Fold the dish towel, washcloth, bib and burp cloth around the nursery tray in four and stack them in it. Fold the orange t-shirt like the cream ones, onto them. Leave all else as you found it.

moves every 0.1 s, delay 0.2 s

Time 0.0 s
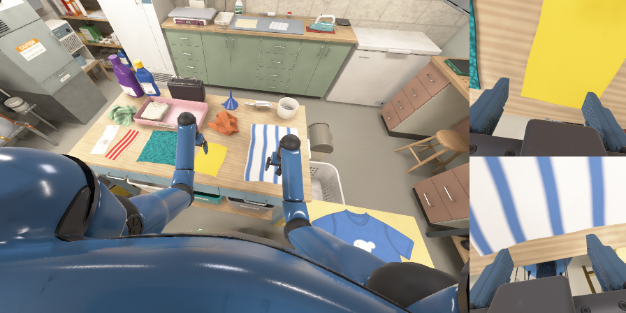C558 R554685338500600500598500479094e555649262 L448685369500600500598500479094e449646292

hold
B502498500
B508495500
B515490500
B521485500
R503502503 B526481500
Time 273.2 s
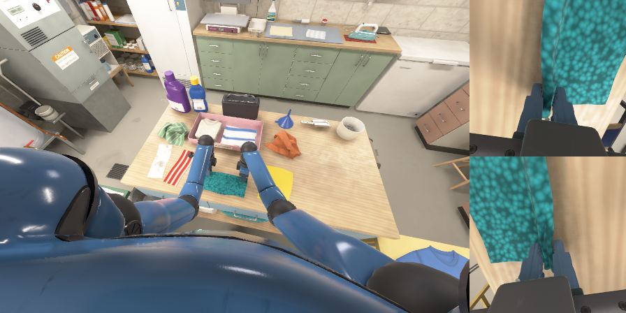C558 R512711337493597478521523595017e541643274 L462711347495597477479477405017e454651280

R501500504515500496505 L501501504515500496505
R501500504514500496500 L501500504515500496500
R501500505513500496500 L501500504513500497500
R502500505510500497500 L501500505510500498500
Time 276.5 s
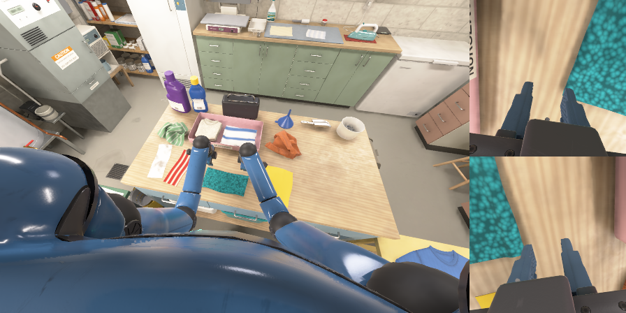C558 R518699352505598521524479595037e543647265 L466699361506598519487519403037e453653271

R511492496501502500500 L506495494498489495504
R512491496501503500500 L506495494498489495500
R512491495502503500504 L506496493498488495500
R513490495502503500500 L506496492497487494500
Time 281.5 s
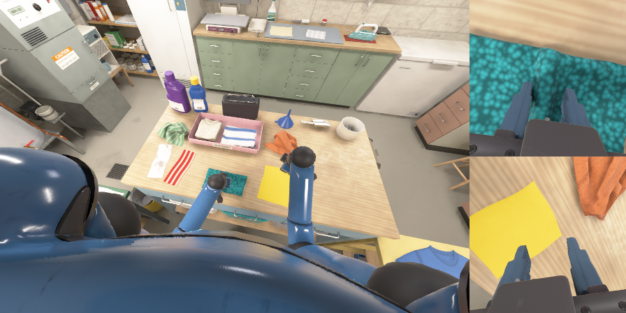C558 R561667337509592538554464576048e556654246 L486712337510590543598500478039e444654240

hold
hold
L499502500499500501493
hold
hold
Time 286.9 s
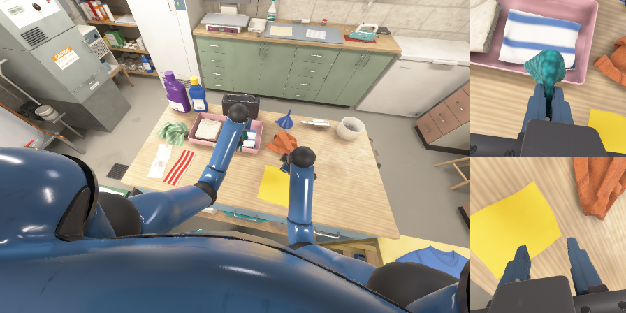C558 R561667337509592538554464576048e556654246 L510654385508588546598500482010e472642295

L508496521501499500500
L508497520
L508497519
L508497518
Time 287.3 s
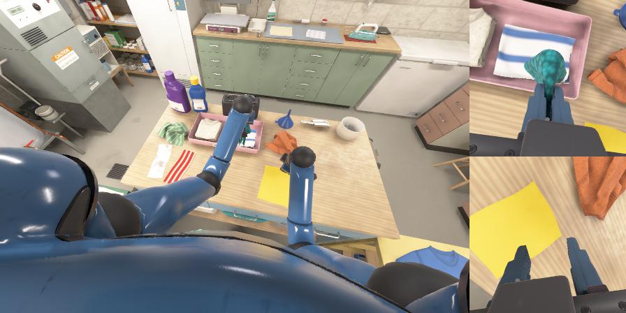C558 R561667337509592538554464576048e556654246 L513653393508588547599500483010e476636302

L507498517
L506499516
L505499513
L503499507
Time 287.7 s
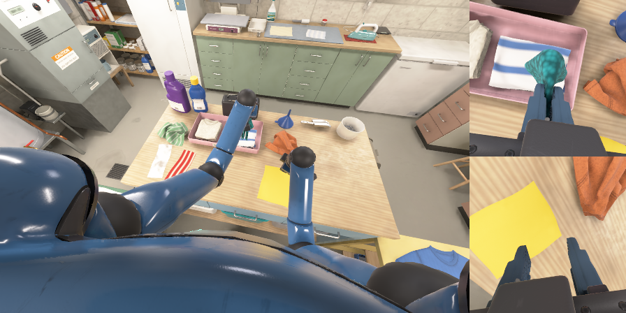C558 R561667337509592538554464576048e555654246 L516652401508588547599500483010e478631308

hold
hold
hold
hold
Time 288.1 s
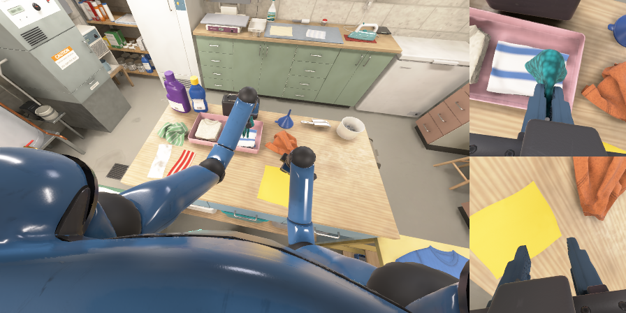C558 R561667337509592538554464576048e556654246 L517652403508588547599500483010e479629309

hold
B500494500
B501482500
B502468501
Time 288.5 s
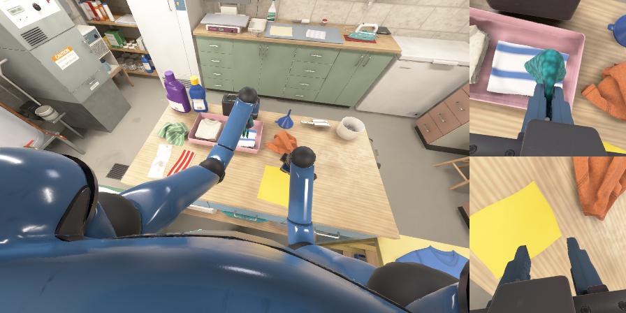C558 R562667337509592538554464576048e556654246 L518652403508588547599500483010e479629309

B503459501
L508499499501499501500 B503454500
B503455500
B502461501
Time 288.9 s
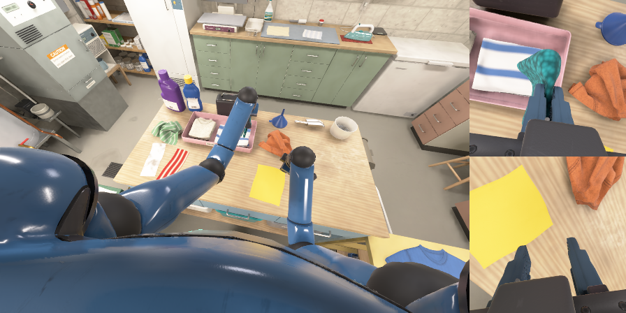C558 R561667337509592538555464576048e552654246 L517652403507588548599501483010e475630309

B502473501
B501487501
L492500501
R494498501
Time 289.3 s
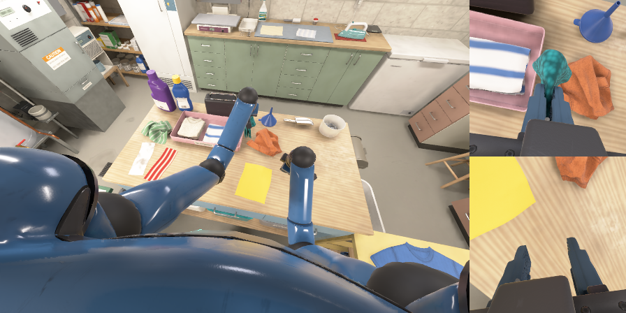C558 R560667337508592538555464576048e553654246 L516652404507587548599501484010e476630309

hold
hold
L505499499500500500500
hold
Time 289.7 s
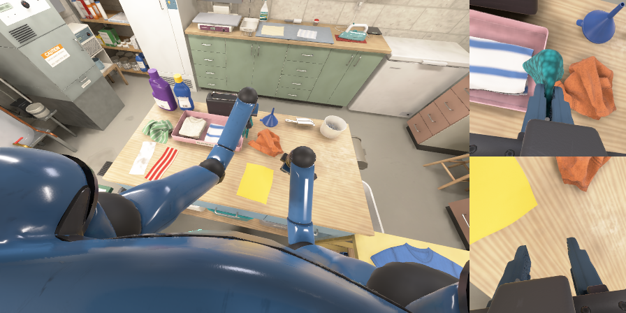C558 R562667337509592538554464576048e556654246 L517652403508588548599500483010e479630309

hold
hold
hold
hold
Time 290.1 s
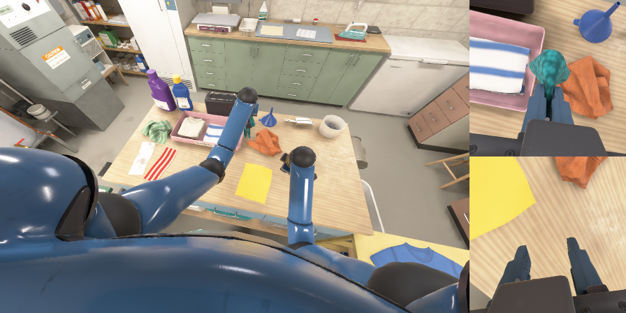C558 R561667337509592538555464576048e555654246 L517652403508588548599500483010e479630309

R501501500 L501501499
R502506499e500506500 L502506499e500506500
R501514499e500515500 L502513500e500514500
R500520500e500520500 L500520500e500520500
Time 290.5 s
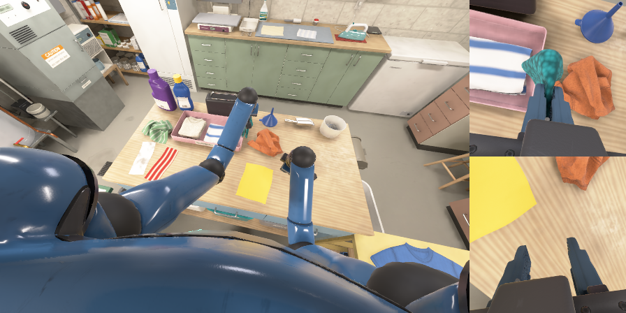C558 R561667337509592538555464576048e555653246 L517652403508588548599500483010e478629309

R499525501e500521498 L499525500e499522499
R499524500e500521498 L499524500e499521499
R499521499e500520499 L499521500e500521500
R500519499e500520500 L500519500e500520500
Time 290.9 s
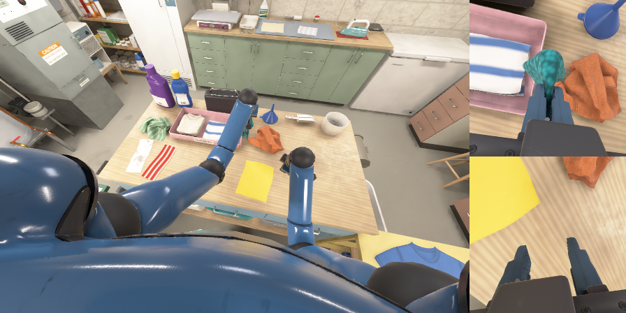C558 R561669337509592538554464576048e556654245 L517654403508588548599500483010e478630308

R501520499e500520500 L500519499e500520500
R501520500e500520500 L500519499e500520500
R500519500e500520500 L500520500e500520500
R499519500e500520501 L500519500e500520500
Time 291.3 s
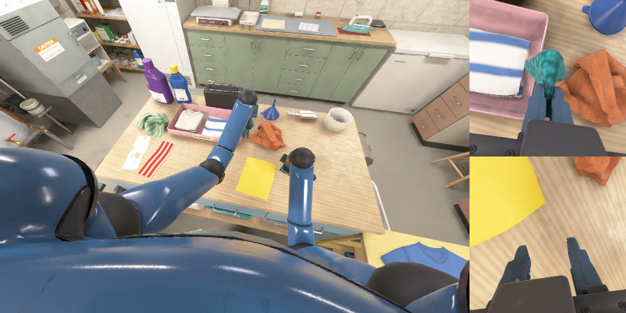C558 R561669337509592538554464576048e555654245 L517654403508588548599500483010e478630309

R499516500e500520502 L500515500e501519501
R500509500e500516504 L500509500e501514502
hold
hold
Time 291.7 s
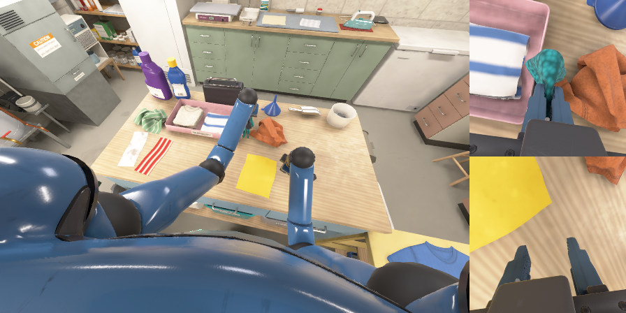C558 R561667337509592538554464576048e556653246 L517652403508588548599500483010e479629309

hold
hold
hold
hold
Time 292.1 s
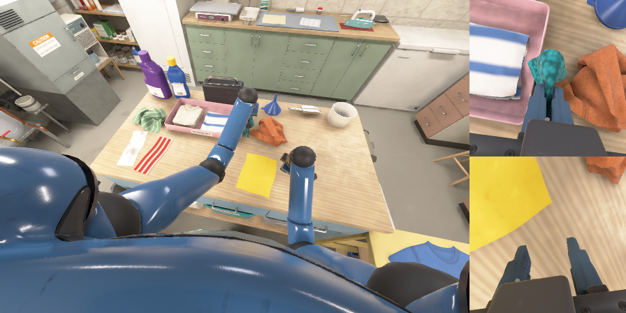C558 R561667337509592538554464576048e556654246 L517652404508588548599500483010e479629309

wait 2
L500501504
L500503509
L500505513
L500505514
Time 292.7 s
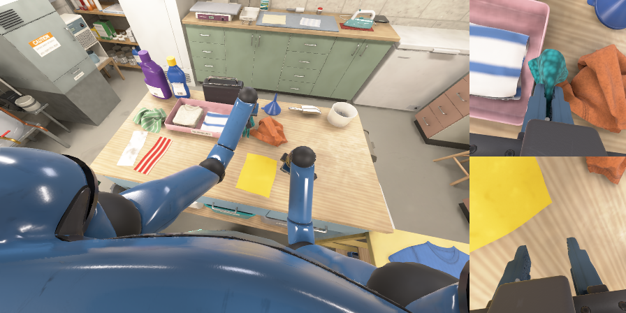C558 R561667337509592538554464576048e556654246 L517652405508588548599500483010e479628310

L499505513
L497504512
L495504509500501499500
L493503508
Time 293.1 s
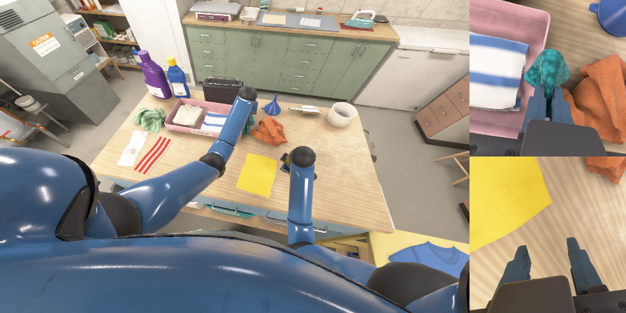C558 R561667337509592538554464576048e556654246 L517655411508588547599500483010e479625314

L490503507499500498500
L488502506499500497500
L484502506499500496500
L482502506499500496500
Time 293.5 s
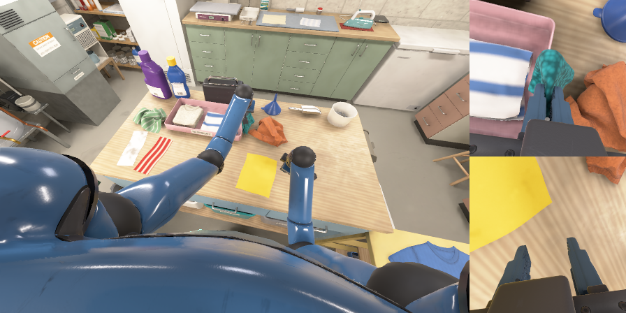C558 R561667337509592538554464576048e556654246 L513657415510588547598498483010e476624316

L480502506499500496500
L479503506499500496500
L479503506499500495500
L480503505499500495500
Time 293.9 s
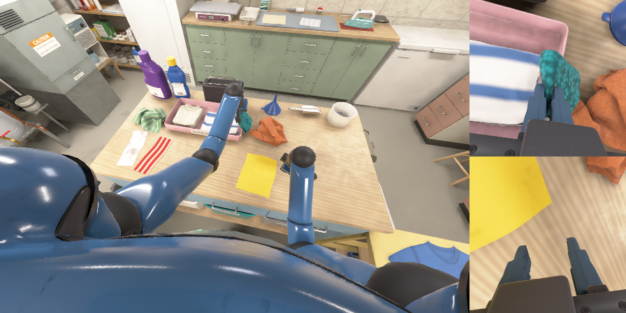C558 R561667337509592538554464576048e556654246 L505658417516588545598491483010e470625317

L480504504499501495500
L481505504499501494500
L481506504499500494500
L481507504499500494500
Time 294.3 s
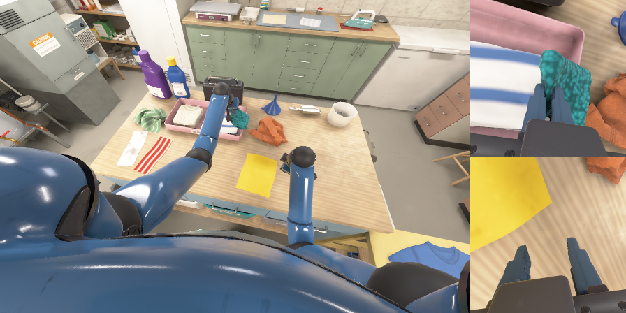C558 R561667337509592538554464576048e556654246 L496659420523587544597484482010e464626318

L482507504499500494500
L482507504499500494500
L483507503499500494500
L484508503499501494500
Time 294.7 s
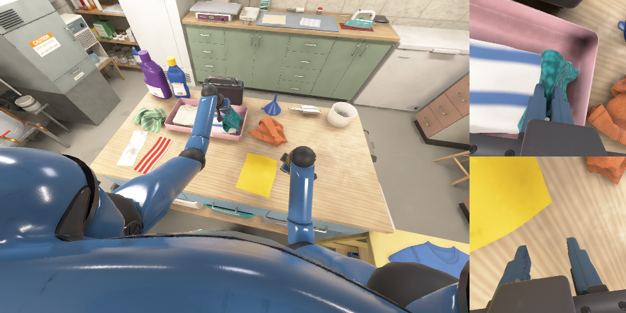C558 R561667337509592538554464576048e556654246 L488663422531585542595474482010e458626319

L485510503499501494500
L485511503499500494500
L486511503498500494500
L487510503498500494500
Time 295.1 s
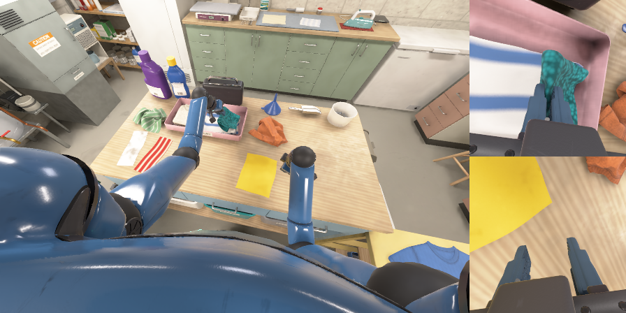C558 R561667337509592538554464576048e556654246 L481667423539583541592465481009e453625320

L488509503499500494500
L488509502500501495500
L488509502500501495500
L490509502499500495500
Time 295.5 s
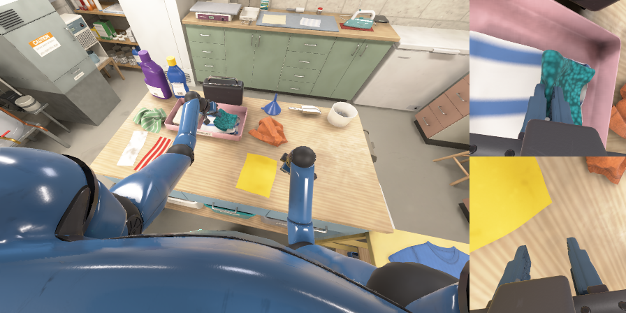C558 R561667337509592538554464576048e556654246 L474672424547579539588456482009e448623322

L490508502499500496500
L491507502499501496500
L492506501499501496500
L494505501500500497500
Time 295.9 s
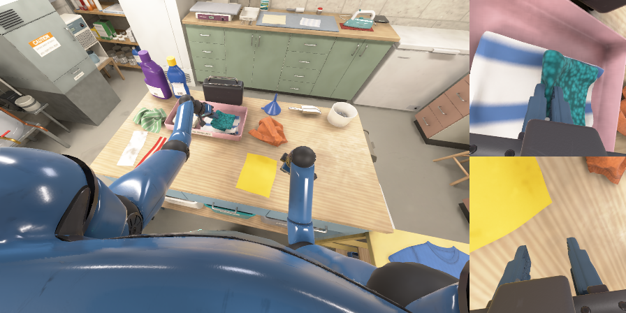C558 R561667337509592538554464576048e556654246 L470676426553576537585450481009e445619325

L496503500
hold
hold
hold
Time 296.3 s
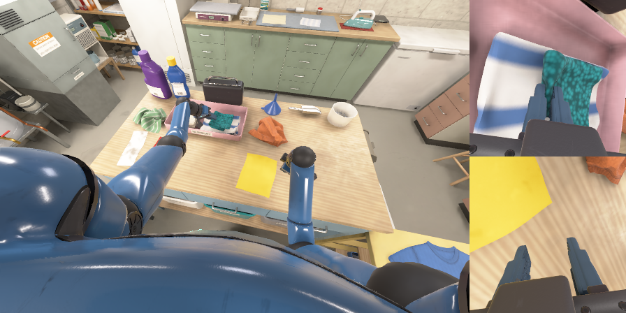C558 R561667337509592538554464576048e556654246 L468678426555575537583448481009e443617326

L500498499500500496500
L500497499499499493500
L500497498499498491500
L500496497500498489500
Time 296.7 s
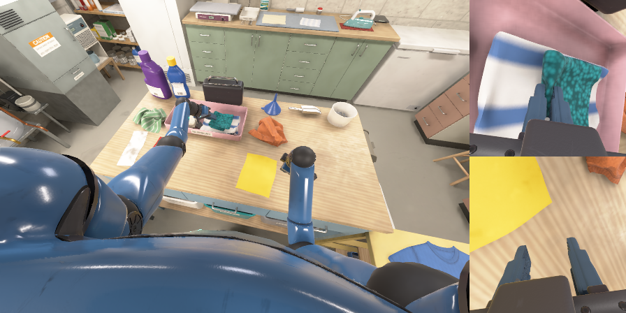C558 R561667337509592538555464576048e555654246 L468677426558573537581445482009e442617326

L500496497500498488500
L499495497500498488500
L499495497500498488500
L500496497499498489500
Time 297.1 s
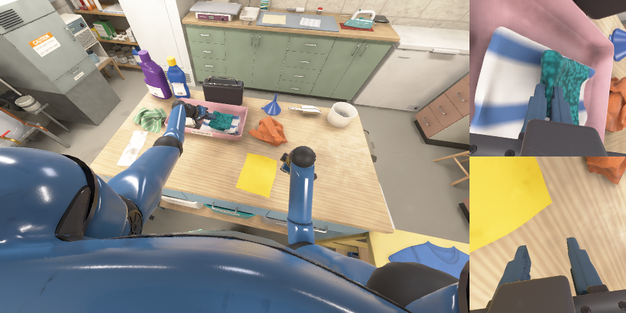C558 R561667337509592538554464576048e556654246 L468676425567563539572432484009e439617326

L499496498499499490500
L499497498500499492500
hold
L500499499500500499500
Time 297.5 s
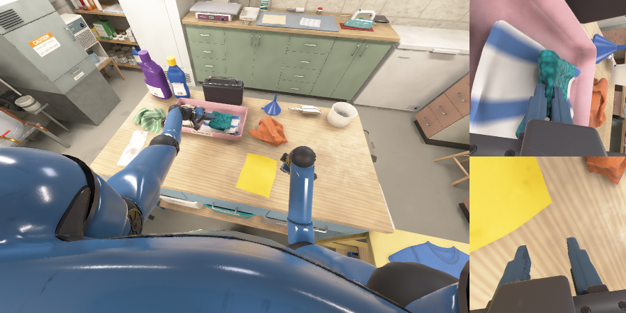C558 R561667337509592538554464576048e556654246 L467674424576552540561422486009e436615326

hold
hold
L498500500
L496500500501500501500
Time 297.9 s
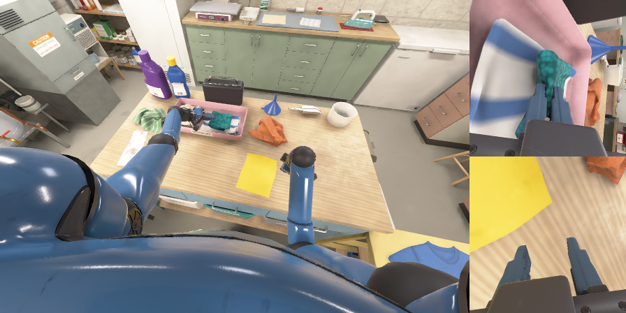C558 R561667337509592538554464576048e556654246 L467674424576550540559421487009e436615326

L495499500
L494500500500499502500
L494499500501499502500
L494500500501500502500
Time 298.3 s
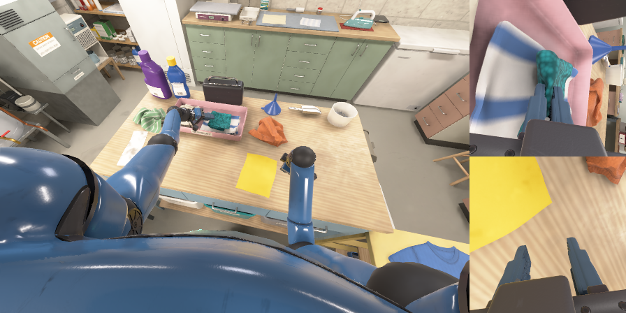C558 R561667337509592538554464576048e556654246 L465674424575552541561422486009e436616326

L495500500
L496499501500500501500
L498500500
hold
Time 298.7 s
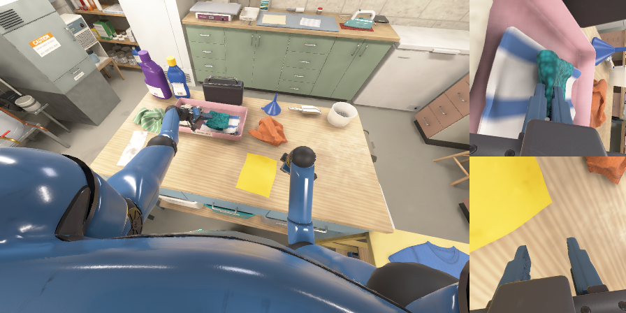C558 R561667337509592538554464576048e556654246 L463674424574553542563424485009e435616325

hold
hold
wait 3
L502497499500500501510
L504495499500500501521
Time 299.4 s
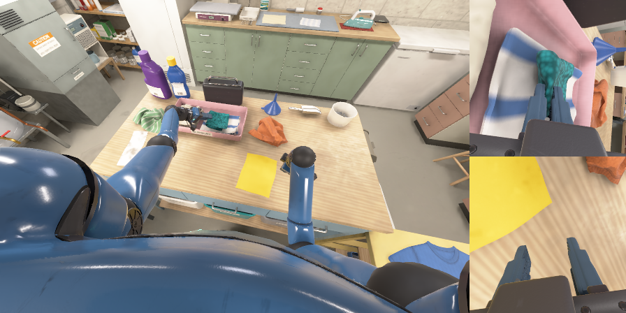C558 R561667337509592538554464576048e556654246 L463674424574553542563424486009e435617325

L505494498
L505494498
L503496498
L500497500
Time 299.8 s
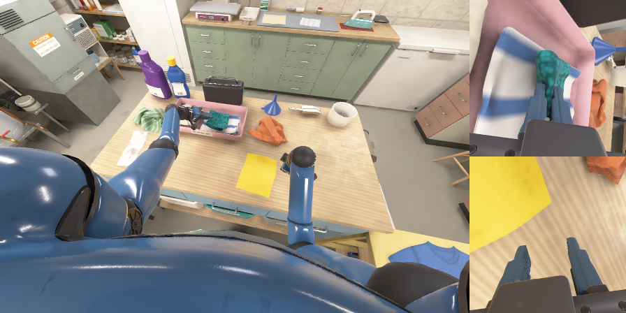C558 R561667337509592538554464576048e556654246 L465672423573554542564425486009e437621323

L494495500
L489491500
L485487499
L484486499
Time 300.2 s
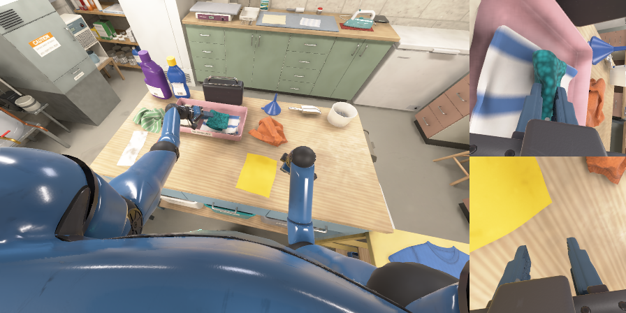C558 R561667337509592538554464576048e556654246 L463670423573554542564424486030e435621322

L485487499
L487489499
L493494499
L498498500
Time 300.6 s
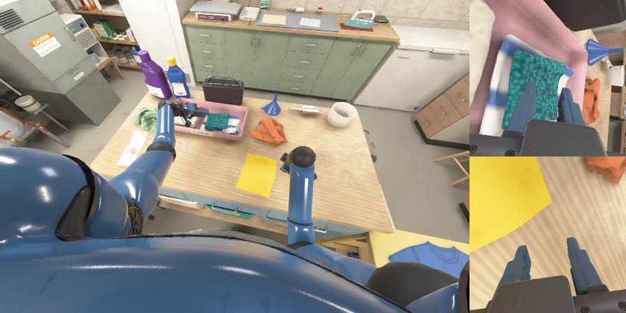C558 R561667337509592538554464576048e556654246 L457664423573554542564424486030e433621322

hold
hold
R500499499
R500495499e500496500 L500496500e500497499
R500489500e500489500 L500489500e500490499
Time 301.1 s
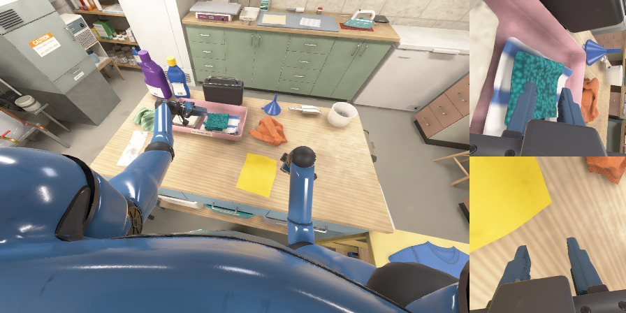C558 R561667337509592538554464576048e556654246 L455663423573554542564424486030e432620322

R500482500e500482500 L500481499e500484499
R500477499e500479501 L500476499e500481499
R500475499e500479502 L500475499e500481499
R500477500e500480502 L500477500e500481499
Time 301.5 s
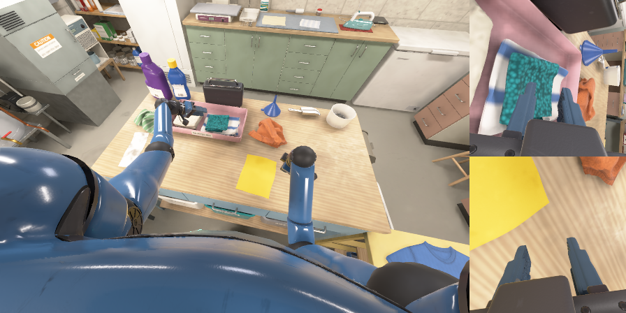C558 R561666337509592538554464576048e556652246 L455663423573554542564424486030e432620321

R500480500e500481501 L500480500e500481499
R500481500e500481500 L500481500e500481500
R500482500e500481499 L500482500e500481500
R500482500e500481499 L500482500e500481500
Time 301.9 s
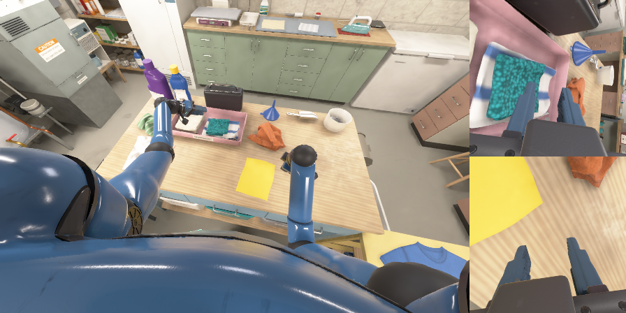C558 R561665337509592538554464576048e556653247 L455661423573554542564424486030e432621321

R500481499e500481500 L500481500e500481499
R500481500e500481499 L500481500e500481499
R500484500e500481498 L500484500e500481500
R500491500e500485496 L500490500e500484500
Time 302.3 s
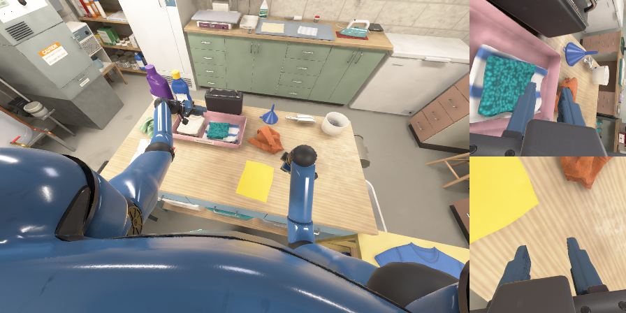C558 R561665337509592538554464576048e556654247 L455662423573554542564424486030e432621322

Re500493497 Le500492500
hold
L500500500
hold
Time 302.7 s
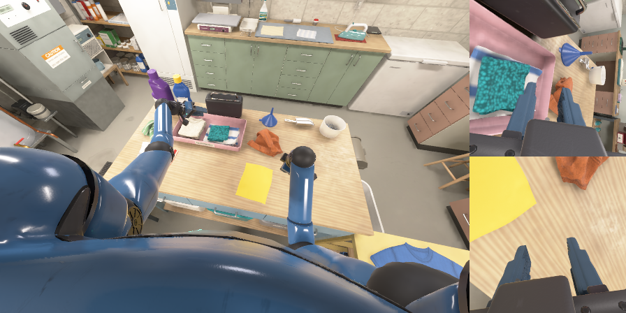C558 R561667337509592538554464576048e556654246 L455664423573554542564424486030e432621322

hold
R499501499500499501500 L501499496502502502500
R498504498499499501500 L503500493503504505500
R498506498499498501500 L504501491504505506500
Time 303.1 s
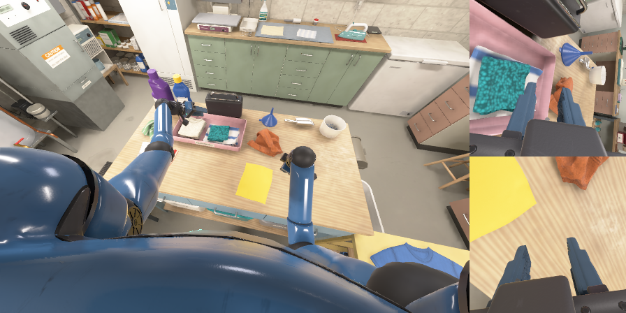C558 R561667337508592538554464576048e556654246 L455663423573554542564425485030e432621321

R498506499499498501500 L505500490504506506503
R498506499498498501500 L506501489504507507500
R497507498498498502500 L506502489505507508504
R497508498498498502500 L506502488505508508500
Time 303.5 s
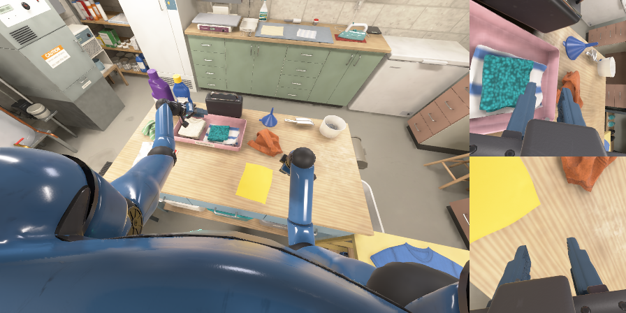C558 R560670336505593536553467578048e556654245 L458664418571559539570434473030e434626318

R497508498498497502500 L507502487505508509505
R496508498498497502500 L508502486505508510500
R496509498498497502500 L509503485505509510500
R496510498498497502500 L509504484506509510500
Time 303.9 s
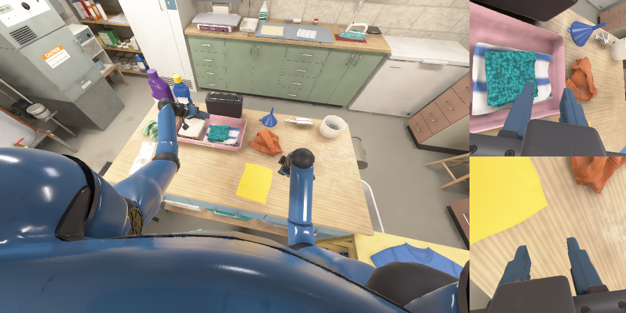C558 R559673336502594534551470581048e556654245 L460665413567565536574445462035e438630313

R497510498498497502500 L509504483506509510503
R496510498498497502500 L511504482506510510500
R495510498498497502500 L512504482506510511500
R496510498498496502500 L512505482506510511500
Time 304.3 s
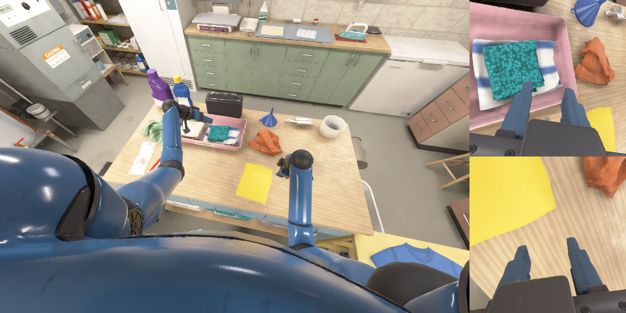C558 R557678335497595530548475584048e556654244 L464667406561572533575461447038e442636308

R496510498498496503500 L513505481507511511503
R495510498498497503500 L513506480507511512500
R495511497498497502500 L514506480507510512500
R495511497498497503500 L515506479507510511500
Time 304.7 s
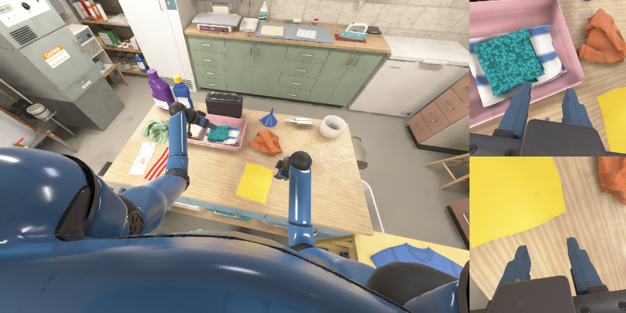C558 R555683334492596527544479587048e556654243 L470669398553579532570480432041e446641300

R495510498497497503500 L515507479506511512503
R494510498497497503500 L515507479506511512500
R494510498498497503500 L515507479506511511500
R494511497498497503500 L516507478505511510500
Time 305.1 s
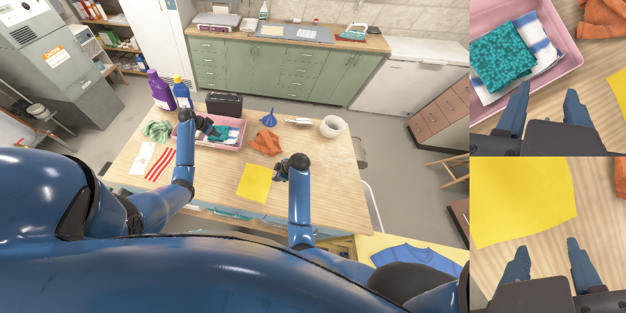C558 R553688333487597522540484590048e556654244 L477672389542585532560501420044e451646292

R494511497497498503500 L518508476504513509500
R494510497497498504500 L520509474501515506500
R494510498497497504500 L523511472498516505503
R494511498498497503500 L525513471496516504500
